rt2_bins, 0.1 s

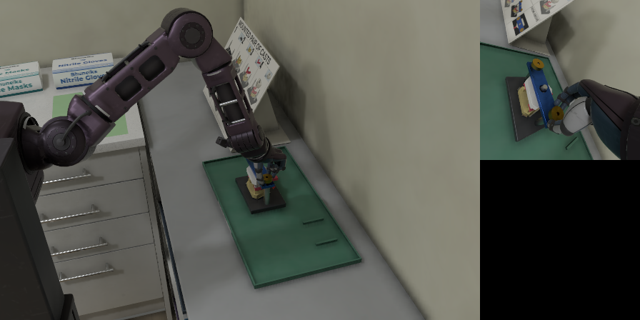R 236 -574 105, 0 0 -100, 75 -66 1, 26, tips 13 19 104, 20 59 105, 5 58 105, -8 33 55, -18 33 50. Base. Camera -825 -430 903, 82 -6 -57, -9 -100 -3

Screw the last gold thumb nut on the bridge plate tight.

0 128 128 128 128 128 129 181 128 127 128 128 127 128 128 126 128 128 128 128 128 128 128 128 128 128
